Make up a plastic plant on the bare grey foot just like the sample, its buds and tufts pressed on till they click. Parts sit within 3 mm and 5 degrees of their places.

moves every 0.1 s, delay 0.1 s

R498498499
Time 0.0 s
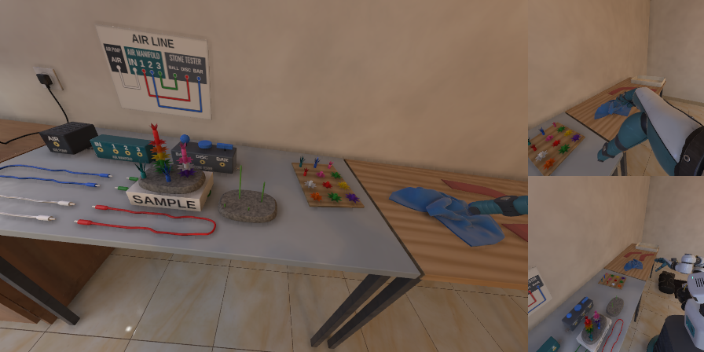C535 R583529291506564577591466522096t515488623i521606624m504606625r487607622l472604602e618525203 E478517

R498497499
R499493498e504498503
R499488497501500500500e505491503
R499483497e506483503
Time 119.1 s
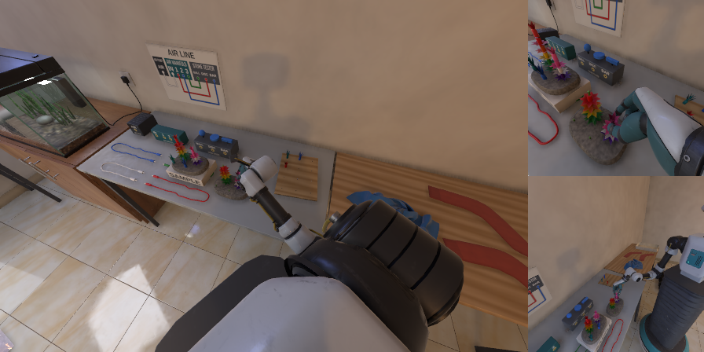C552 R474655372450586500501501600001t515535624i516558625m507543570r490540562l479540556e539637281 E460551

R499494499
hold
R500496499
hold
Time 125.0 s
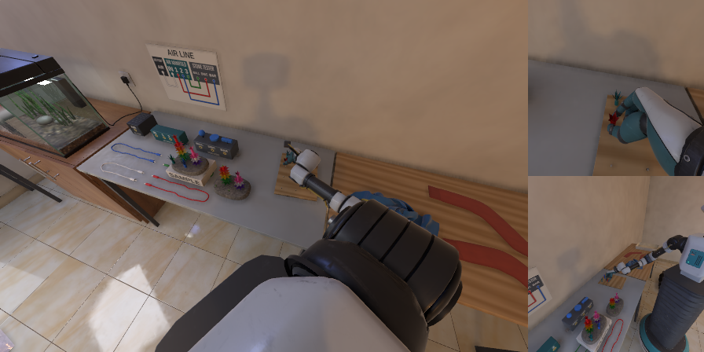C552 R528667404452585522541500591001t515534624i516557625m506543568r490541560l478541555e575618297 E460551

R455477484500490500500
R452477483500490500500
R452477482499490500500
R453477482499490500500
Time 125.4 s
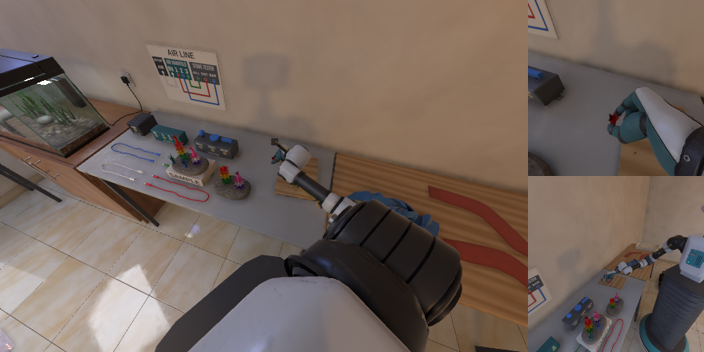C552 R512658398450585516529499596001t515534624i516557625m506543568r490541560l478541555e572621297 E460551

R452476482500490500500
R452477482500490500500
R452478482500490500500
R452478483500490500500
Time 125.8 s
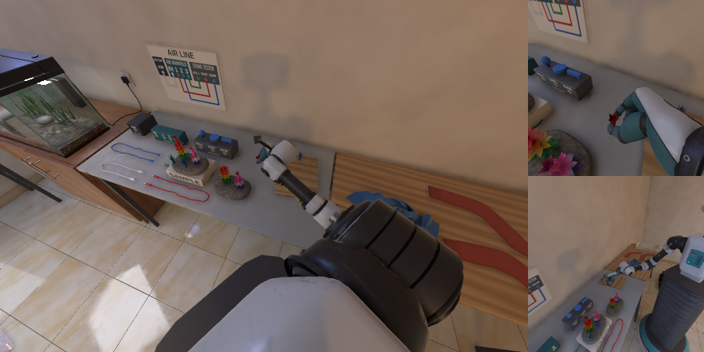C552 R493650391448585509516500599001t515534624i516557625m506543568r490541560l478541555e560627296 E460551

R452479483500490500500
R451478482500490500500
R453479482500490500500
R459481484500491500500
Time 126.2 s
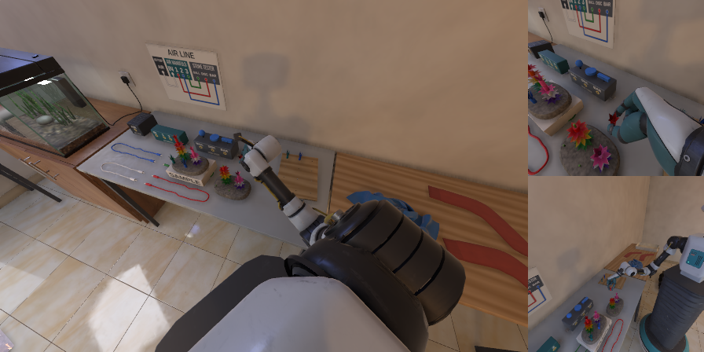C552 R475642384447585502503500600001t515534624i516557625m506543568r490541560l478541555e543632295 E460551

R466485487500492500500
R478491492500494500500
R487496495
hold
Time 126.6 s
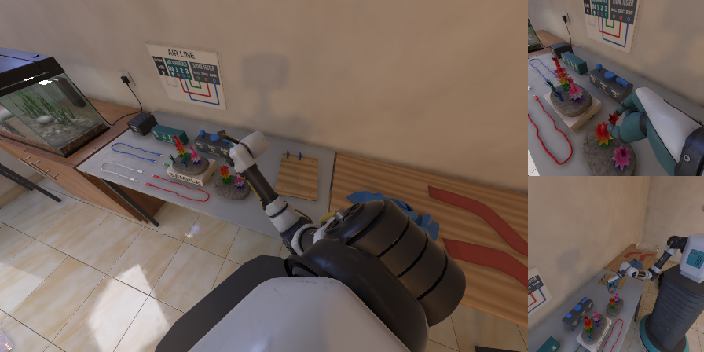C552 R464638380448585497493500600001t515534624i516557625m506543568r490541560l478541555e528633295 E460551

hold
Rt501505498m500501499
hold
hold
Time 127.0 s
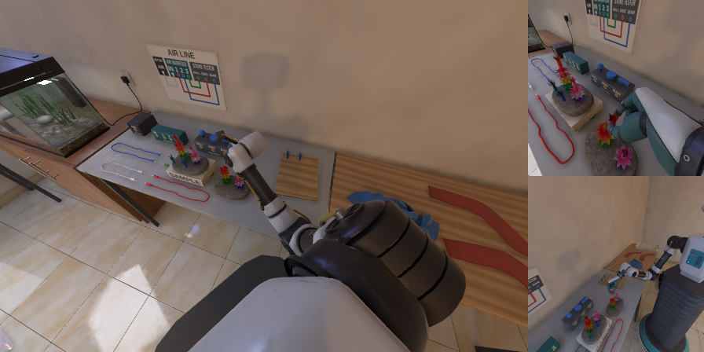C552 R463638380447585496493500600001t515534624i516557625m506544568r490541560l478541555e527633294 E460551

R493500498
R487501496
R486502496
R490503496
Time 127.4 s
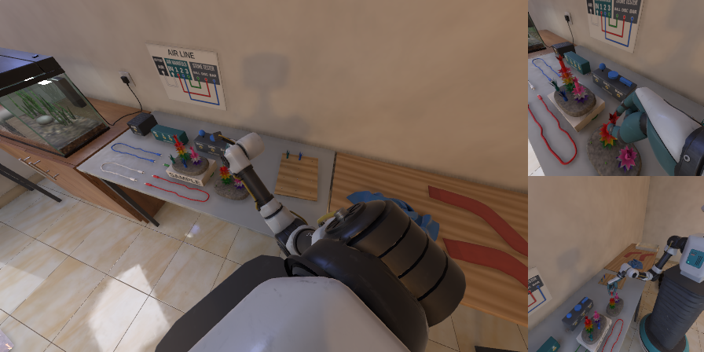C552 R460639379447585496493500600002t515534624i516557625m506544567r490541560l478541555e524633293 E460551

R495504498
R499505498
R500505499
R500506499
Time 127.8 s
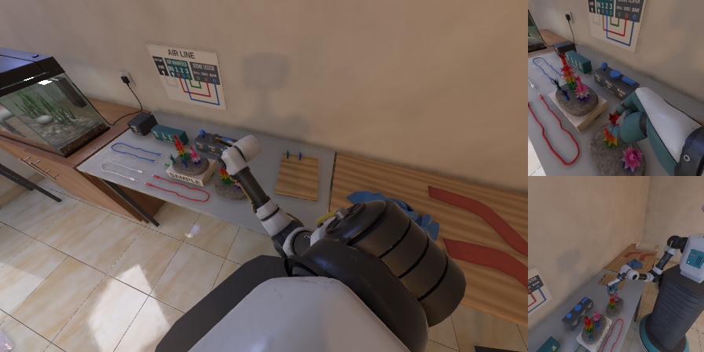C552 R458641379447585496493500600002t515534624i516557625m506544567r490541560l478541555e522633292 E460551

R499505499
R500505498
R500503498
hold
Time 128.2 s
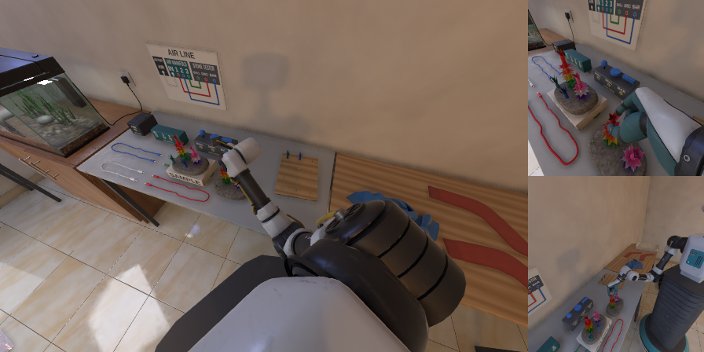C552 R458643379447585496493500600002t515534624i516557625m506544567r490541560l478541555e522634291 E460551

hold
hold
hold
hold
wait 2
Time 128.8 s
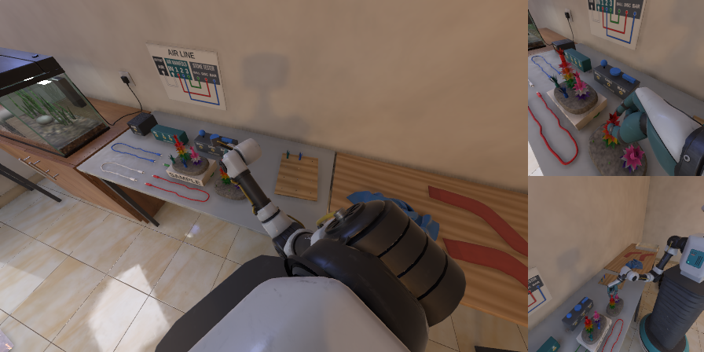C552 R458644379447585496493500600001t515534624i516558625m506544567r490541560l478541555e522634291 E460551

hold
R500498498500498500500t500502500i500498500
Rt501500500i500499500
R500499499t500498500i500502500
R500499499500501500500t500495500i499504499
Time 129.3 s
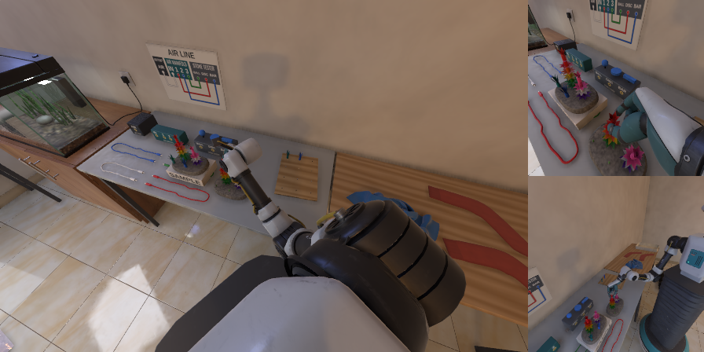C552 R458644379447585496491500600002t515534624i516558626m506544567r490541560l478541555e523634291 E460551

hold
Rt500498500i499504500
R501497498i500504500m500499503r500500502l500499502
R502494498t500499500m500498504r500500503l501498503
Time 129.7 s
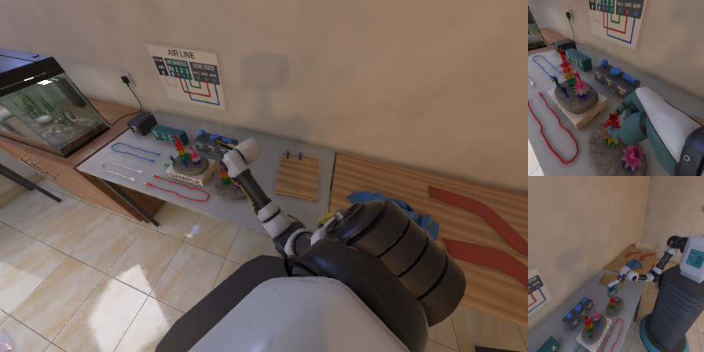C552 R458644379447585496492500600008t515530624i515562625m506544567r490541560l478541555e523634291 E460551

R506489499500501499500m500499504r500500503
R509483500500501498500r500500502l501499502
R512477500501501497500m500500502r500500502l500500502
R511477499501501496500m500500502r500500502
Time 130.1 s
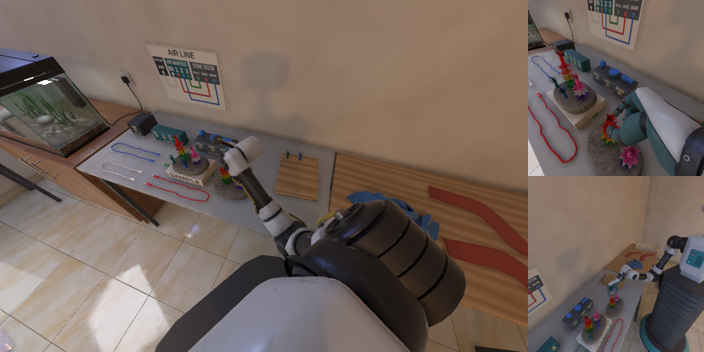C552 R460641379448585496493500600010t515529624i516565625m506543572r490541563l479539558e524634292 E460551

R502482494500502496500
R492489489500502495500m500501501r500499501
R485496486500502495500m500501501r500499501
R485500487500502496500
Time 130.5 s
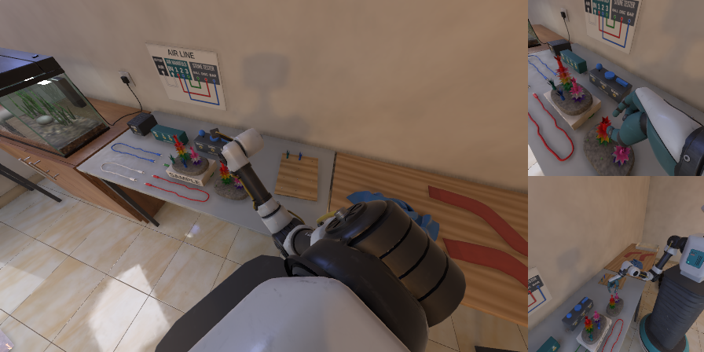C552 R462634377453588498495500600010t515529624i516565625m506543573r490541565l478539559e520633293 E460551

R490502491500501497500r500500501
hold
hold
hold
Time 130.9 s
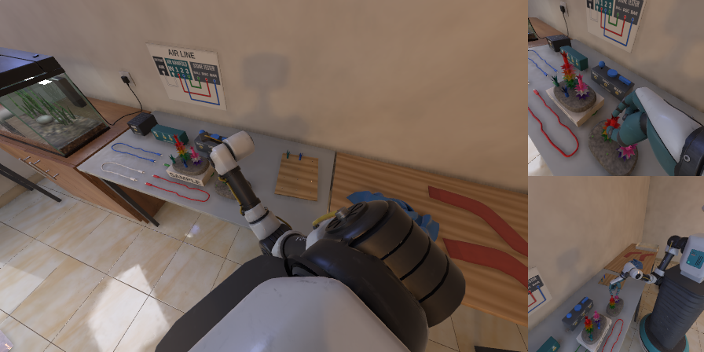C551 R459635374456590499497500600010t515529624i516565625m507544574r490540566l478539559e513633289 E460551

hold
R500502498
R500505498
R500508499
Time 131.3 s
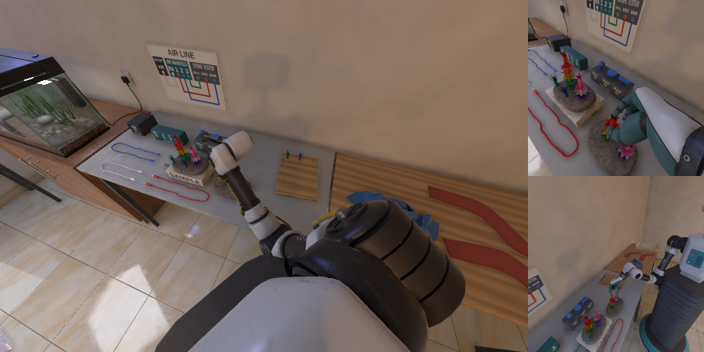C552 R458635374456590499497500600010t515529624i516565625m507544574r490540566l478539559e513633289 E460551

R500509499
R500509499
R500509499
R500508498
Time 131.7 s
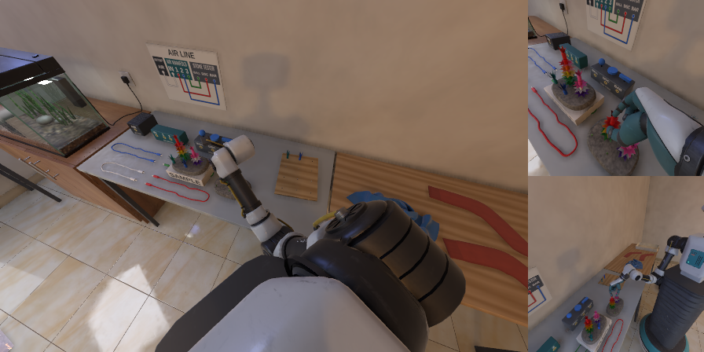C552 R459639374456590499497500600010t515529624i516565625m507544574r490540566l478539559e514634287 E460551

R499509498i499501501
R499510498
R499512498i498502501
R499513498i498503501
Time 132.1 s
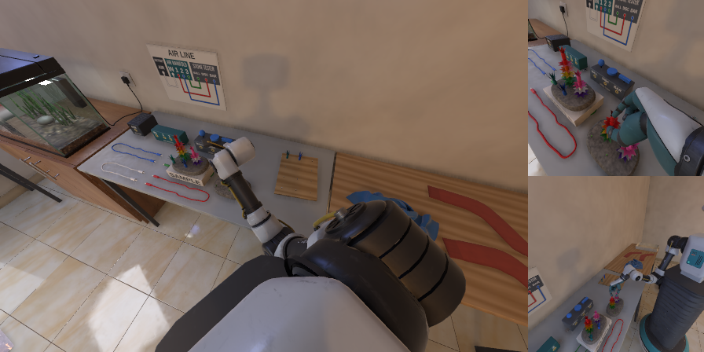C551 R459639375456590500497498600009t515529624i516563625m507544574r490540566l478539559e515634288 E460551

R498513498i498504501
R498513497
Ri498505501
Ri497506502
Ri497506502
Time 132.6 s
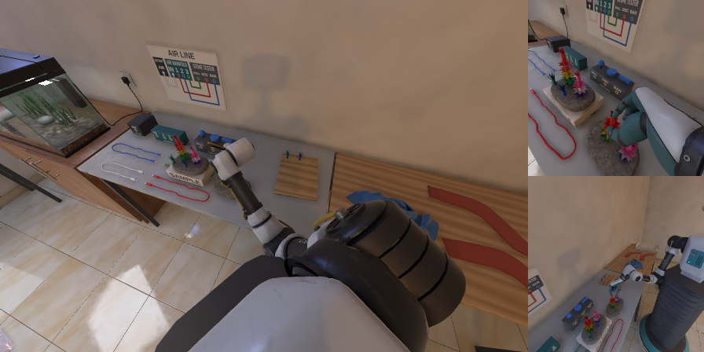C551 R459640376455589501497497600009t515529624i516562625m507544574r490540566l478539559e515634288 E460551

Ri497507502
R498511497
R498506497i497508501
R498501498i497508501
R499496498i497508501
R499491499
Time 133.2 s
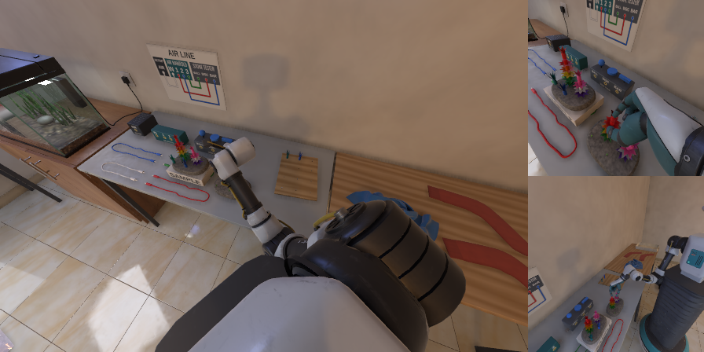C551 R459639375456590500497498600010t515529624i515564625m507544574r490540566l478539559e515634288 E460551

R499485500
R501484502500500501500
R506487505500499503500i500497500
R512494508500498504500i501495499
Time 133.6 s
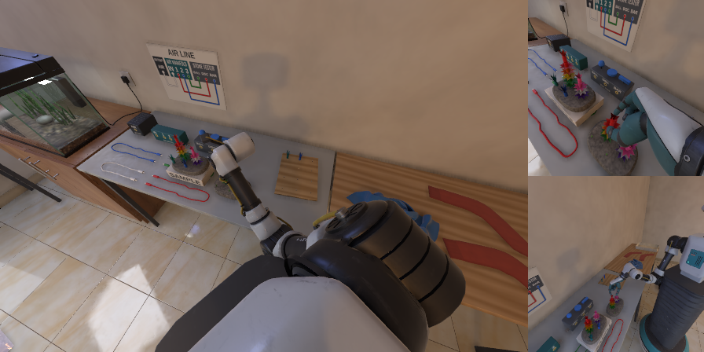C552 R459635375456590499497500600013t515529624i514571626m507544574r490540566l478539559e514633289 E460551

R516499511500498504500i501495499
R510506509500498505500
R499513505500498505500
R489519500500499504500i500499500
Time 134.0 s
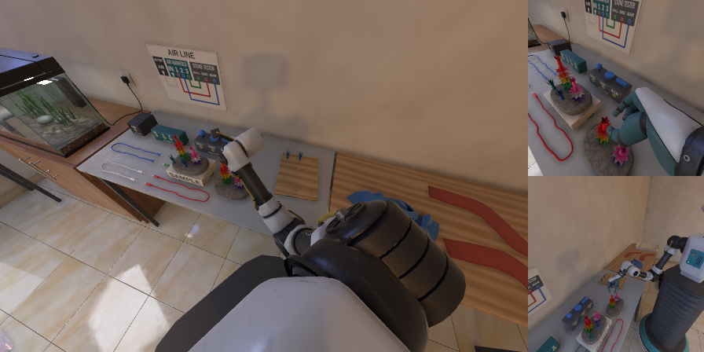C552 R463635378451587498495500600011t515529624i515566626m507544574r490540566l478539559e524633294 E460551

R486520498500499503500
R488516498
R493510498
hold
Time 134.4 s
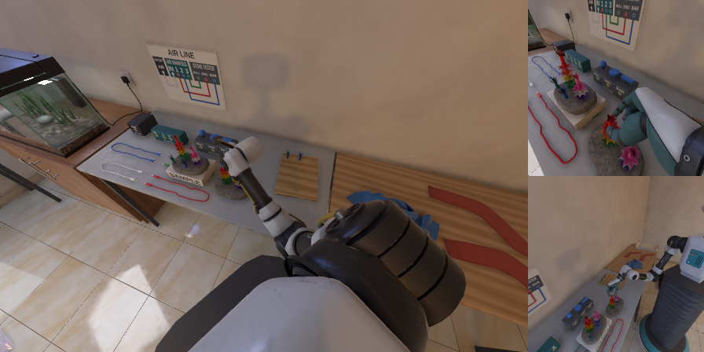C552 R459643379448585496493500600011t515529624i515565626m507544574r490540566l478539559e523634291 E460551

hold
R500499499
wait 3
R499499499500499500500t500503501i500494500
R500499500500498500500
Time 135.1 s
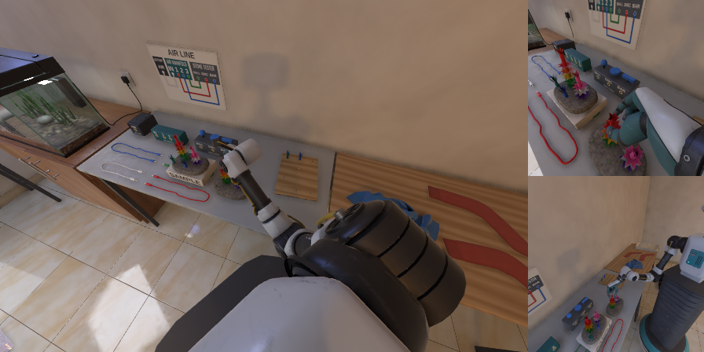C552 R458644379447585496493500600011t515529624i515565626m507544574r490540566l478539559e523634291 E460551

R500499500500499500500t500504500i501494500
R500499499500501500500t500506500
Rt500505499i501495499m500500499r500500499
Rt500505498i501494498m500500497r500500497l501501498
